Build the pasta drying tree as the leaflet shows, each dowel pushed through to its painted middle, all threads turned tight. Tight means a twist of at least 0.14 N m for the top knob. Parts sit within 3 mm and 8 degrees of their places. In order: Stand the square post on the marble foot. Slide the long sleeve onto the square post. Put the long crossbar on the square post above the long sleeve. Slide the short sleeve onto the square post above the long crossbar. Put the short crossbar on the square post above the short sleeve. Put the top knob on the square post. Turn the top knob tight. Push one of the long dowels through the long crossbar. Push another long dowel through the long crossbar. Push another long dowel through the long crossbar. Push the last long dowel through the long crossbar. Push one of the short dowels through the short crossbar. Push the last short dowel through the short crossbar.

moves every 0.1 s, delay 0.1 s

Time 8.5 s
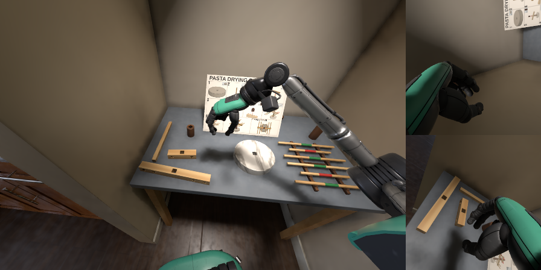C543 R519576336500600501403500522029t515525624i524569625m506568625r490540566l479539560e601565287 L474461340433564537442486419019t515470625i521436625m504436625r488435622l472433609e447487273 E488536

B506512532
B506518546
B506519545
B503513531
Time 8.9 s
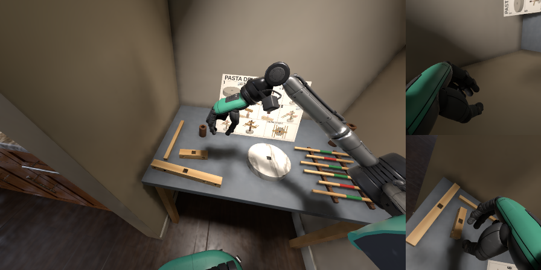C544 R519577335500600500403500522029t515525624i524569625m506568625r490540566l479539560e601565285 L474461340433564536443486419019t515470625i521436625m504436625r488435622l472433609e448486271 E488536

hold
hold
hold
hold
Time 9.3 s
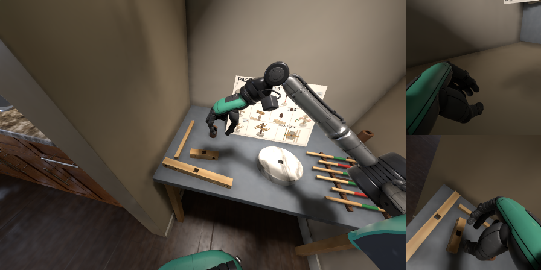C544 R519577336500600500403500523029t515525624i524569625m506568625r490540566l479539560e600565286 L475461340433564537442486420019t515470625i521436625m504436625r488435622l472433609e446487272 E488536

hold
hold
hold
hold
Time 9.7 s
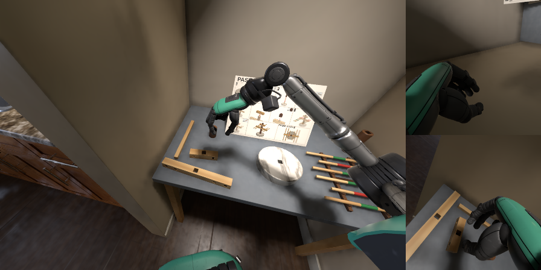C544 R519577336500600500403500522029t515525624i524569625m506568625r490540566l479539560e601565286 L474461340433564537443486419019t515470625i521436625m504436625r488435622l472433609e448487271 E488536

hold
hold
E499500
E483498
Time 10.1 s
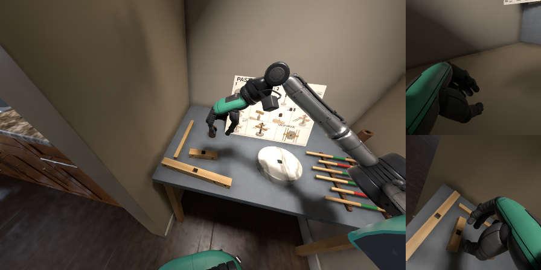C544 R519577336500600500403500522029t515525624i524569625m506568625r490540566l479539560e601565286 L474461340433564537443486419019t515470625i521436625m504436625r488435622l472433609e447487271 E488536

E454493
E420488
E395485
E388484
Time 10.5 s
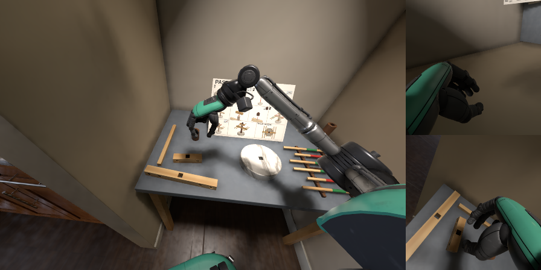C541 R493577337500600500400500498029t515525624i524569625m506568625r490540566l479539560e584566308 L448462330426564519464486408019t515470625i521436625m504436625r488435622l472433609e439487257 E474534

E403486
E436491
hold
hold
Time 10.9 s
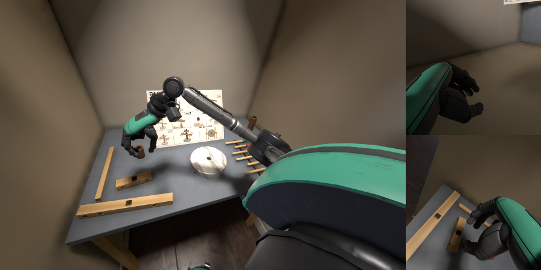C537 R458579328500600500406500466029t515525624i524569625m506568625r490540566l479539560e554567330 L419463307424564494495486401019t515470625i521436625m504436625r488435622l472433609e433489235 E455531

hold
hold
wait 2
R494501500500500502500
R487504502500500503500
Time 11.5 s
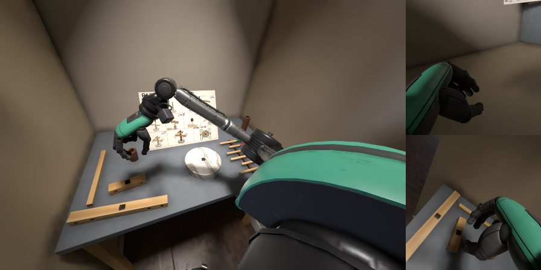C537 R457579327500600500406500465029t515525624i524569625m506568625r490540566l479539560e553568331 L417463306424564493497486401019t515470625i521436625m504436625r488435622l472433609e433489234 E455531

R476509504499500504500
R468514507499500504500
R459521510
R454525513
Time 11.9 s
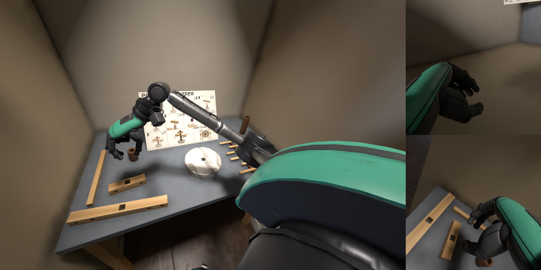C537 R446583330495600499407495465029t515525624i524569625m506568625r490540566l479539560e544571330 L417463306424564493497486401019t515470625i521436625m504436625r488435622l472433609e433489234 E455531

R450526514
R450527515501500500500
R450527515501500499500
R451528515501501499500
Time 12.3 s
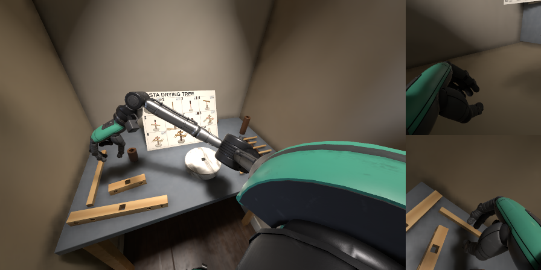C537 R427594335496600498407495464029t515525624i524569625m506568625r490540566l479539560e525572328 L417463306424564493497486401019t515470625i521436625m504436625r488435622l472433609e433489234 E455531

R452530515502501498500
R455533514502501498500
R462533512502501498500
R471532509501501499500
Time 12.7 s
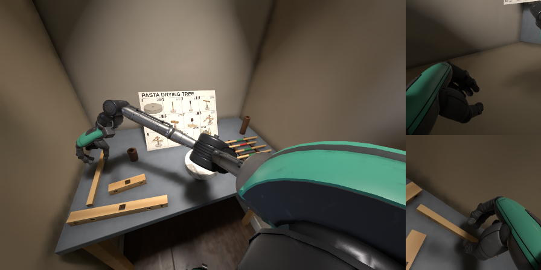C537 R409607341499600499406499465029t515525624i524569625m506568625r490540566l479539560e505568321 L417463306424564493497486401019t515470625i521436625m504436625r488435622l472433609e433489234 E455531

R482527506501501499500
R491520503
R497511502
R499504501501500500500
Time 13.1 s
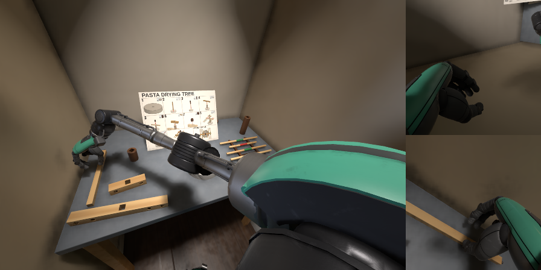C537 R402617343501600499406501466029t515525624i524569625m506568625r490540566l479539560e497566317 L417463306424564493497486401019t515470625i521436625m504436625r488435622l472433609e433489234 E455531

hold
hold
R500502500
R501506502500500501500
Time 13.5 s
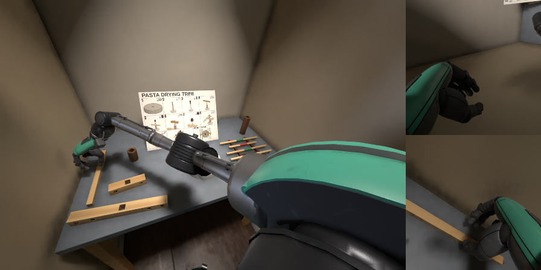C537 R402618344501600500406501466029t515525624i524569625m506568625r490540566l479539560e497565316 L417463306424564493497486401019t515470625i521436625m504436625r488435622l472433609e433489234 E455531

R501511502
R501515503500500501500
R500517501
R500518500
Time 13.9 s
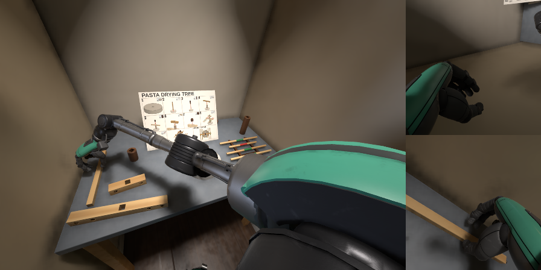C537 R402622345500600500406500466029t515525624i524569625m506568625r490540566l479539560e496566315 L417463306424564493497486401019t515470625i521436625m504436625r488435622l472433609e433489234 E455531

R500515500
R500511500
R500505500
hold
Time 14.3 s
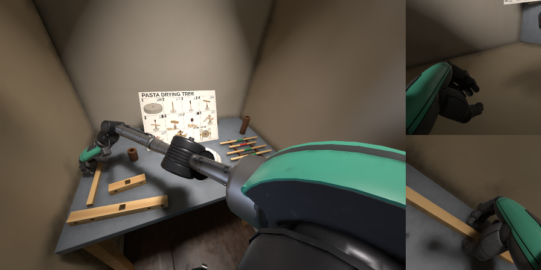C537 R402628344500600500406500466029t515525624i524569625m506568625r490540566l479539560e494566313 L417463306424564493497486401019t515470625i521436625m504436625r488435622l472433609e433489234 E455531

hold
Rt500503500i500497500m500497500
Rt500505500i500495500m500495500
Rt500505500i500495500m500495500
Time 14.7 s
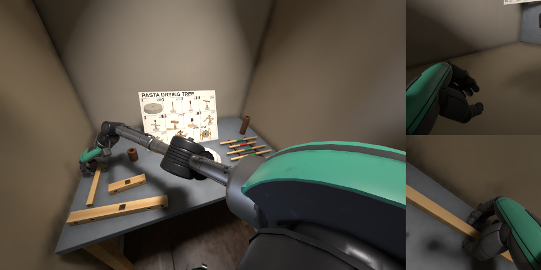C537 R402628345500600500406500466024t515527624i524567625m506566625r490540566l479539560e494566313 L417463306424564493497486401019t515470625i521436625m504436625r488435622l472433609e433489234 E455531

Rt500505500i500495500m500495500
Rt500504500i500495500m500495500
Rt500504500i500495500m500494500
Rt500501500i500498500m500499500
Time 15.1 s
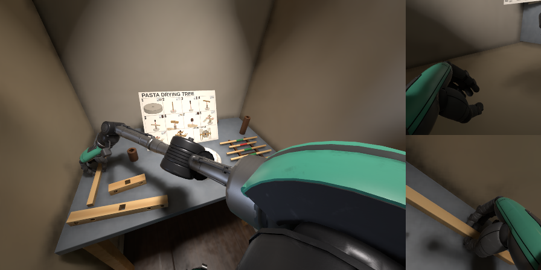C537 R402628345500600500406500466015t515531625i524561626m506561626r490540566l479539560e494566313 L417463306424564493497486401019t515470625i521436625m504436625r488435622l472433609e433489234 E455531

Rt501509498i499497499m500497498l500500499
Rt501517494i499494497m500494496r500500497l500500497
Rt502521492i498491496m500490495
Rr500500497l501500497
Ri499489497m499489496r500500497l501501498
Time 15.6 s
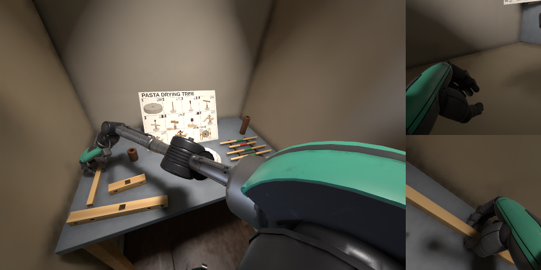C537 R402628345500600500406500466013t515533624i523561625m507561625r490540563l479539557e494566313 L417463306424564493497486401019t515470625i521436625m504436625r488435622l472433609e433489234 E455531

Rl501501498
Rr500500497l500500498
hold
Rt502520493r500501497l500500498
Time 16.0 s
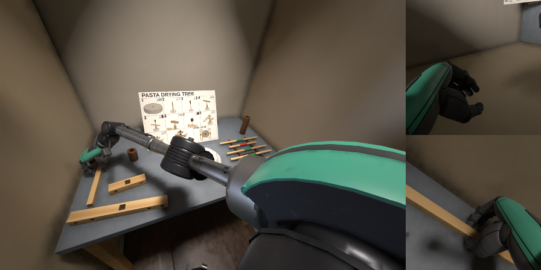C537 R402628345500600500406500466012t515533624i524560625m506560626r490540560l479540554e494566313 L417463306424564493497486401019t515470625i521436625m504436625r488435622l472433609e433489234 E455531

R500496500
R500490500
R501481500501500501500r500501498l500501498
R502473500503500502500
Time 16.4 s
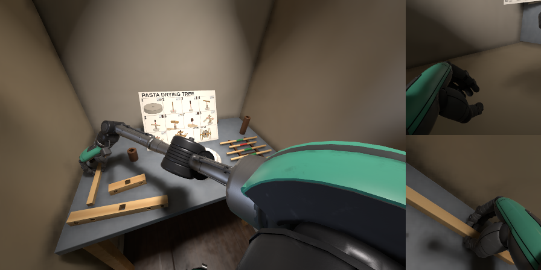C537 R402626345500600500406500466012t515532624i524560625m506560626r490541558l479540553e496567315 L417463306424564493497486401019t515470625i521436625m504436625r488435622l472433609e433489234 E455531

R504468501505500505500
R506467501508500508500r499502499l500501499e532510517
R509471501510501511500
R509475501512501513500
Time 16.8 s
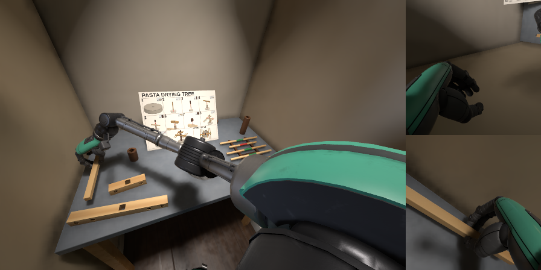C537 R404614346492599509406495466012t515532624i524560625m506560626r490542556l478541551e508571321 L417464306424564493497486401019t515470625i521436625m504436625r488435622l472433609e433489234 E455531

R509479502513502514500
R509481503514502515500
R511483503513503515500
R513483504513504515500
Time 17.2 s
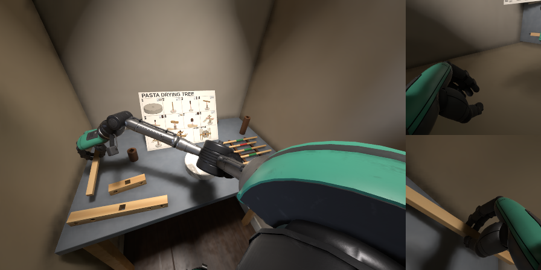C537 R407605347473592528407483466012t515532624i524560625m506560626r490543556l478542550e523577324 L417464306424564493497486401019t515470625i521436625m504436625r488435622l472433609e433489234 E455531

R514483506513505515500
R515482507512505515500
R518482508511506515500
R520481510511507516500
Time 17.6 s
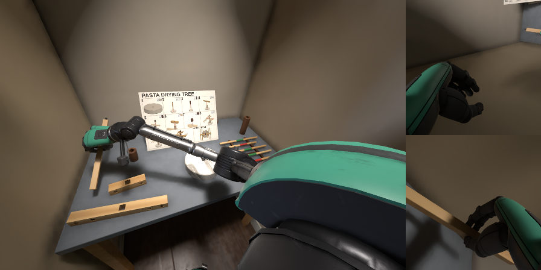C537 R412598350458579545410470469012t515532624i524560625m506560626r490543556l478542550e536582323 L417464306424564493497486401019t515470625i521436625m504436625r488435622l472433609e433489234 E455531

R523481512511508516500
R525481514510509515500
R528481515509511515500
R532481517508512514500
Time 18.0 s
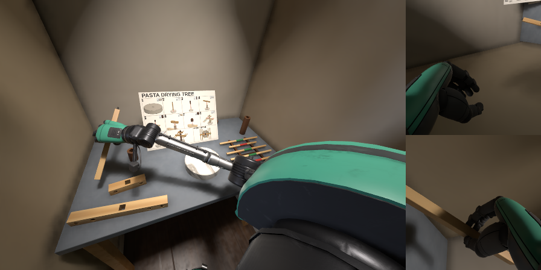C537 R421590356449561561415455473012t515532624i524560625m506560626r490543556l478542550e548589317 L417464306424564493497486401019t515470625i521436625m504436625r488435622l472433609e433489234 E455531

R536482519506514514500
R540482521505515513500
R543483522504516511500
R546483522503518510500
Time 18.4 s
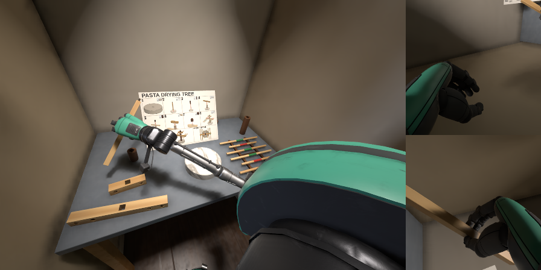C537 R436581364451545575421441484012t515532624i524560625m506560626r490543556l478542550e555598304 L417464306424564493497486401019t515470625i521436625m504436625r488435622l472433609e433489234 E455531

R549485521501519508500
R550487519500520505500
R550489517499520503500
R549491515497521501500
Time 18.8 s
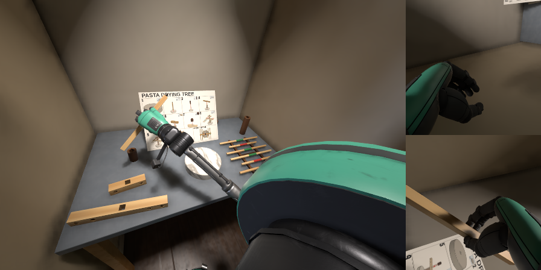C537 R456575372467540586425434502012t515532624i524560625m506560626r490543556l478542550e556605289 L417464306424564493497486401019t515470625i521436625m504436625r488435622l472433609e433489234 E455531

R538494510497517500500
R520497505
hold
hold
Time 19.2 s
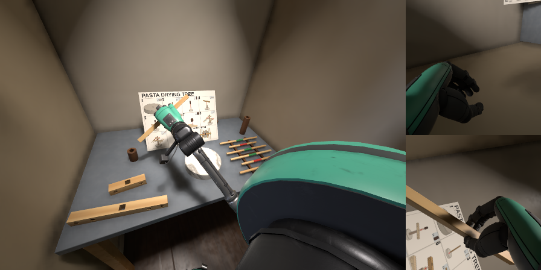C537 R469573376483542589427433517012t515532624i524560625m506560626r490543556l478542550e555607283 L417464306424564493497486401019t515470625i521436625m504436625r488435622l472433609e433489235 E455531

R499500500
hold
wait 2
R499500499
hold
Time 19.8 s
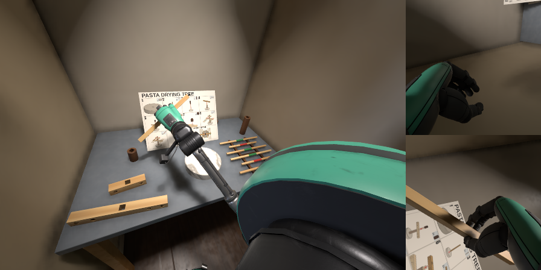C537 R469573376483542589427434518012t515532624i524560625m506560626r490543556l478542550e554607283 L417464306424564493497486401019t515470625i521436625m504436625r488435622l472433609e433489234 E455531

hold
R500499500
hold
R503499500500502499500
R517498502498508498500
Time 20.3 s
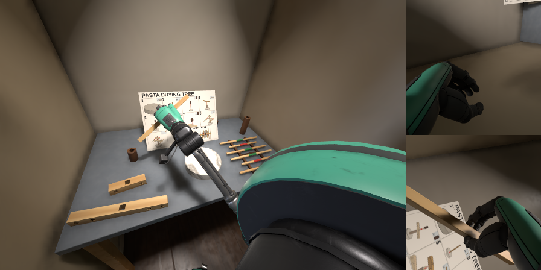C537 R469573376484542589427434518012t515532624i524560625m506560626r490543556l478542550e554607282 L417464306424564493497486401019t515470625i521436625m504436625r488435622l472433609e433489234 E455531

R531496503497514496500
R538495503496518494500e498502493
R537496501496519493500e499501498
R534498499496519491500
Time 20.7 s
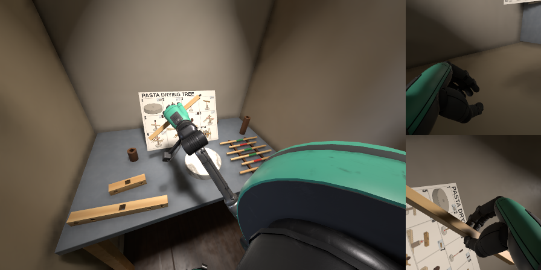C537 R483572377506547588429440537012t515532624i524560625m506560626r490543556l478542550e553608280 L417464306424564493497486401019t515470625i521436625m504436625r488435622l472433609e433489235 E455531

R531499496496518490500e495501500
R527499494496517489500e498499506
R525500493497517488500e499499508
R523501492497517487500e494500506
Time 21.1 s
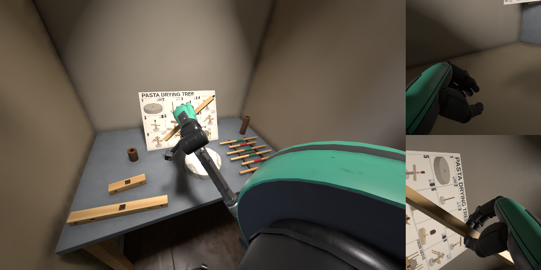C537 R496572375534548581432453556012t515532624i524560625m506560626r490543556l478542550e552608281 L417464306424564493497486401019t515470625i521436625m504436625r488435622l472433609e433489234 E455531

R521501491497516487500
R518501489497515486500
R517502489497515486500
R515503488497515485500
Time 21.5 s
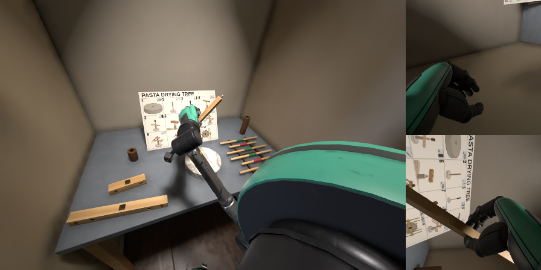C537 R505572370558542569439467572012t515532624i524560625m506560626r490543556l478542550e548608282 L417463306424564493497486401019t515470625i521436625m504436625r488435622l472433609e433489234 E455531

R514503488498514485500
R512503488498513484500
R511503488498513484500
R510504487498513484500
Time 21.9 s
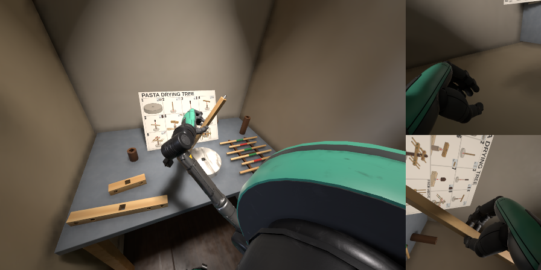C537 R511573365578529555448482583012t515532624i524560625m506560626r490543556l478542550e546608282 L417463306424564493497486401019t515470625i521436625m504436625r488435622l472433609e433489234 E455531

R510504485498512483500
R510505483499512483500
R511505480499511484500e502502492
R511507476499509486500e505503486
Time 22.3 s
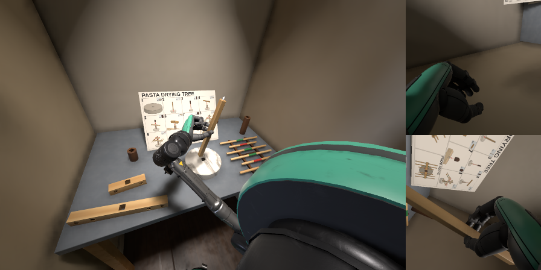C537 R515575357591511541460494591012t515532624i524560625m506560626r490543556l478542550e546608281 L417463306424564493497486401019t515470625i521436625m504436625r488435622l472433609e433489234 E455531

R509509472499507489500t503520493i497489496e509502484
R507510474499505492500
R504511480
R501511490500501498500
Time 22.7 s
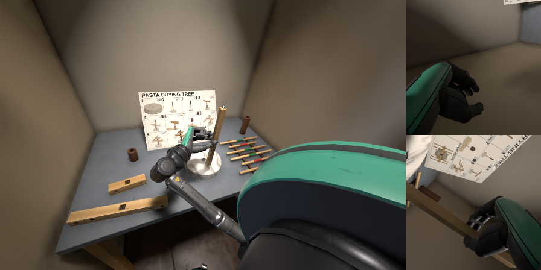C537 R518578347594500534466499594012t516532624i523560625m506560625r490543556l478542550e550609276 L417464306424564493497486401019t515470625i521436625m504436625r488435622l472433609e433489235 E455531

R498510498
R498505501500501500500
hold
hold
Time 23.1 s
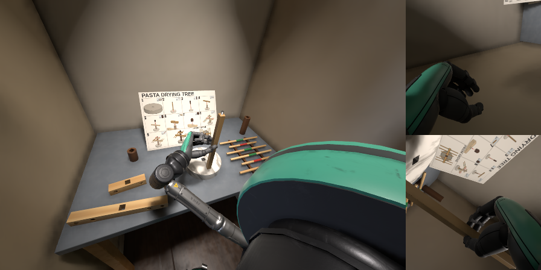C537 R518581346594500534466499594012t516532624i523560625m506559625r490543556l478542550e550609275 L417464306424564493497486401019t515470625i521436625m504436625r488435622l472433609e433489234 E455531

hold
R499500506499500500500
R496500513t501520493i499489496
R493501521498500499500
R491502526497499499500
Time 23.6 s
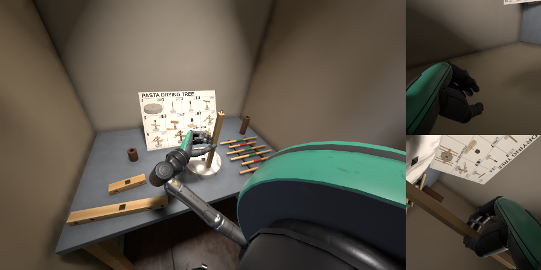C537 R517581350594500533467500594012t516532624i523560625m506559625r490543556l478542550e547609277 L417464306424564493497486401019t515470625i521436625m504436625r488435622l472433609e433489234 E455531

R491502530497499499500
R491501529497499499500
R492501524
R494500517499499499500
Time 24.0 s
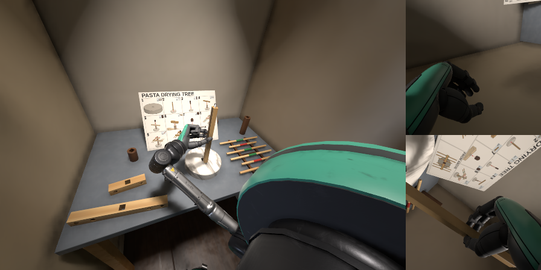C537 R513582361594500534466505594012t516532624i524560625m506560625r490543556l478542550e542608283 L417464306424564493497486401019t515470625i521436625m504436625r488435622l472433609e433489234 E455531

R497500509
hold
hold
hold
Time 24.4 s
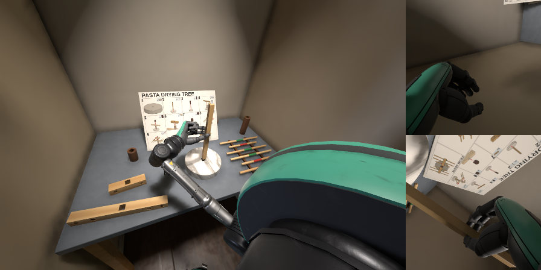C537 R512582365594499534466506594012t516532624i524560625m506560625r490543556l478542550e541608284 L417464306424564493497486401019t515470625i521436625m504436625r488435622l472433609e433489234 E455531

Rt500519493
R500500500
R500501500
R500502500501500501500
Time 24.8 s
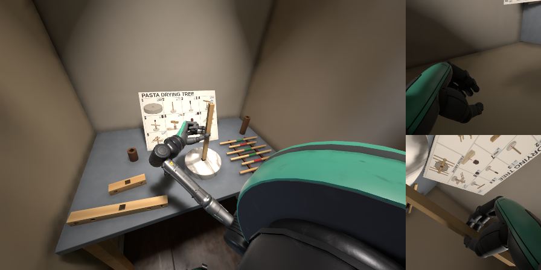C537 R512582365594499535466506594012t515532624i524560625m506560625r490543556l478542550e541608284 L417464306424564493497486401019t515470625i521436625m504436625r488435622l472433609e433489234 E455531

R500504500
R500505500501501500500
R500505500
R500505500
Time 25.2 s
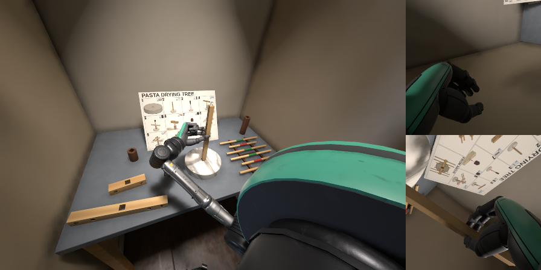C537 R512584365594499534466504594012t515532624i524560625m506560625r490543556l478542550e541608284 L417464306424564493497486401019t515470625i521436625m504436625r488435622l472433609e433489234 E455531

R500506499
R500506499
R500505499
R500499500
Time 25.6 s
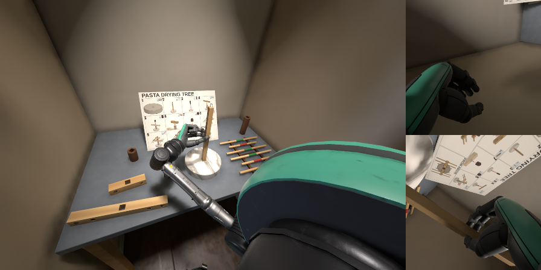C536 R512586365594499534466504594012t514532624i524560625m506560625r490543556l478542550e542608284 L417464306424564493497486401019t515470625i521436625m504436625r488435622l472433609e433489235 E455531

Rt503520493i498490496
hold
hold
hold
